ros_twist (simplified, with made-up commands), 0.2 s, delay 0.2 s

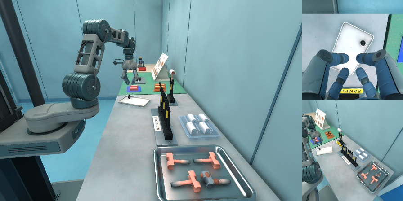R 420 409 151, 0 -1 -100, 74 67 -1, 29, tips 0 -24 158, 24 0 157, 0 24 158, -24 0 157. Base. Camera 446 -592 435, 11 91 -40, 99 -12 0

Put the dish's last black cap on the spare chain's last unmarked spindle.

twist: {linear: {x: -0.013, y: 0.031, z: -0.085}, angular: {x: 0.00, y: 0.00, z: 0.00}}
gripper: {position: 0.029}
thumb: {thumb_x: 0.000, thumb_y: 0.000, thumb_z: 0.000}
index: {index_x: 0.000, index_y: 0.000, index_z: 0.000}
middle: {middle_x: 0.000, middle_y: 0.000, middle_z: 0.000}
ring: {ring_x: 0.000, ring_y: 0.000, ring_z: 0.000}
cmd_vel: {linear: {x: 0.000, y: 0.000}, angular: {z: 0.00}}
